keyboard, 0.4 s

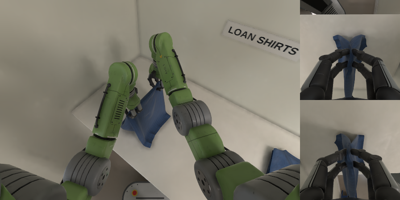R 43 597 500, 0 100 0, 78 0 -63, 3, tips 18 -11 144, 18 8 143, -18 10 144, -18 -10 144. L -87 597 338, 0 100 0, -78 0 63, 1, tips 18 10 145, 18 -7 144, -18 -8 144, -18 9 144. Base. Head 0 56. Camera 873, 0 83 56, 100 0 0

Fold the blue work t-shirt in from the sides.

R> r11 w2 i1 j1 x3 L> a1 r11 w3 i1 j1 x1
